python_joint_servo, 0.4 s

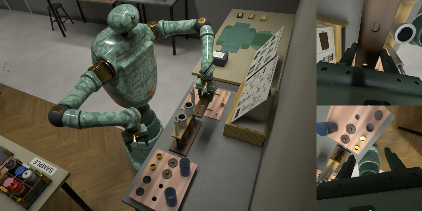R joints 123 79 -123 118 -118 101 -140, 373 -392 356, -1 0 -100, -55 -83 1, 72. L joints 106 21 -117 90 125 -80 3, 488 101 304, 0 0 -100, -99 -10 0, 58. Torso joints 397. Base. Camera 866 -772 1234, -46 53 -72, 82 56 -11
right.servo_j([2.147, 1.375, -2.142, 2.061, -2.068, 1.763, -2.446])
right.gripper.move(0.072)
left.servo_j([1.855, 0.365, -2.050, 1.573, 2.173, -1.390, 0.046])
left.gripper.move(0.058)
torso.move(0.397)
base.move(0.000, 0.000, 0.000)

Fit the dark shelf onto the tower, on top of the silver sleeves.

right.servo_j([2.143, 1.375, -2.144, 2.061, -2.068, 1.757, -2.444])
left.servo_j([1.992, 0.221, -2.019, 1.684, 2.291, -1.405, 0.258])
left.gripper.move(0.047)
torso.move(0.399)
